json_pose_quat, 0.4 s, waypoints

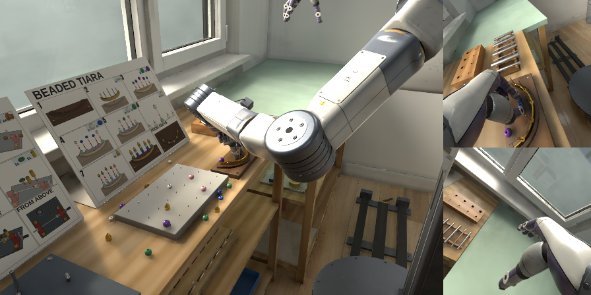R 431 -281 356, 0 0 -100, 100 0 0, 96, tips 15 -12 123, 21 106 124, 4 106 125, -13 107 122, -28 104 102. L 469 167 29, -23 -7 -97, -18 98 -3, 0, tips 15 -35 124, 16 -57 125, 6 -44 72, -10 -40 64, -21 -39 58. Base. Camera 113 969 475, 41 -80 -44, -89 -45 -1
{"right": {"position": [0.431, -0.281, 0.356], "rotation": [0.000, -0.707, -0.707, 0.000], "gripper": 0.096, "thumb": [0.015, -0.012, 0.123], "index": [0.021, 0.106, 0.124], "middle": [0.004, 0.106, 0.125], "ring": [-0.013, 0.107, 0.122], "little": [-0.028, 0.104, 0.102]}, "left": {"position": [0.469, 0.167, 0.029], "rotation": [0.119, 0.087, -0.989, 0.025], "gripper": 0.000, "thumb": [0.015, -0.035, 0.124], "index": [0.016, -0.057, 0.125], "middle": [0.006, -0.044, 0.072], "ring": [-0.010, -0.040, 0.064], "little": [-0.021, -0.039, 0.058]}, "base": [0.000, 0.000, 0.000]}

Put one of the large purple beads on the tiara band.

{"left": {"position": [0.484, 0.164, 0.029], "gripper": 0.001, "thumb": [0.015, -0.037, 0.123], "index": [0.016, -0.056, 0.126], "middle": [0.006, -0.044, 0.073]}}
